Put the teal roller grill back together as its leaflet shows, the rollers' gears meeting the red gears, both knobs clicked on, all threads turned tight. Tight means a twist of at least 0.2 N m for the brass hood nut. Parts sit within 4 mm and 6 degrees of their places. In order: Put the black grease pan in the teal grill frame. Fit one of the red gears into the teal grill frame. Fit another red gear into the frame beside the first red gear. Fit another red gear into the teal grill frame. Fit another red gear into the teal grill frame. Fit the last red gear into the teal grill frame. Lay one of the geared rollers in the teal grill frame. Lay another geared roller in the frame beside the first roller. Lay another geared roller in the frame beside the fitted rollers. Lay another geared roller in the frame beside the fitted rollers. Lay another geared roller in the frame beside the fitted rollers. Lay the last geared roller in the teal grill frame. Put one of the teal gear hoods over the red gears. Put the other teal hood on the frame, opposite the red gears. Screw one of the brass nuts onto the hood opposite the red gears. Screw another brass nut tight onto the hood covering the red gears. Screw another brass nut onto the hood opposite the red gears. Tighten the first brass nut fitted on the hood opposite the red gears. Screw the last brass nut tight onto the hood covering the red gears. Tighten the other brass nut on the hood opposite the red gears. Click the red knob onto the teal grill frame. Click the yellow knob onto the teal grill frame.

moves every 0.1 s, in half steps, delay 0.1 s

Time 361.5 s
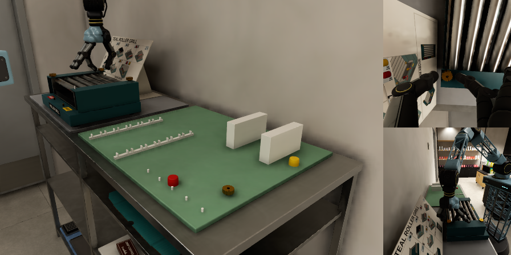C521 R396554597500600500423500436038t500468676i530625657m500529678r470619662e414419502

hold
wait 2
Rt500504499m500497500
R500500500t500506499m500495500
Rt500506500
Rt500505500m500495500
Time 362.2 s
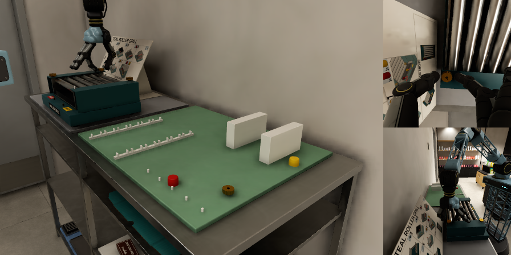C521 R396554596500600500423500436030t500472676i530625657m500525678r470619662e414419502

Rt500504500m500495500
Rt500505500
Rt500505500m500495500
Rt500501500m500495500
R500500500t500503499i500499501m500495498
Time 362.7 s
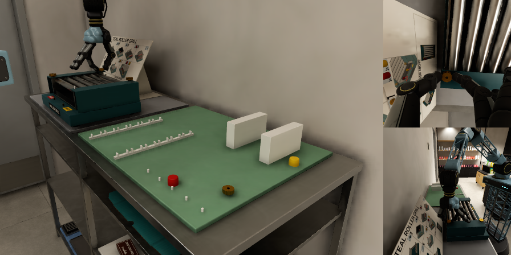C521 R396554596500600500423500436021t500476676i530625657m500521678r470619662e414419502

Rt500510496i500494505m500485494r500503498
Rt500517493i500493506m500475488r500499501
Rt500519492i500492506m500473487r500495504
R500498500500502500500i500492506m500473488r500492506
R500498500500506500500i500492506r500492506
